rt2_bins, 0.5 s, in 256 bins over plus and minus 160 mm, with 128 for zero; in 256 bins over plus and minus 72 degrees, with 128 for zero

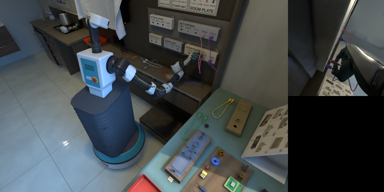R 483 -628 1003, 4 -100 -1, 2 -1 100, 0, tips 18 35 106, 19 54 108, 6 45 62, -10 43 56, -22 42 51. Base. Camera -644 -772 1643, 62 39 -68, 47 -88 -7

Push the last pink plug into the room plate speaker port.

0 128 128 128 128 128 128 255 128 128 128 128 128 128 128 128 128 128 128 128 128 128 128 128 128 128
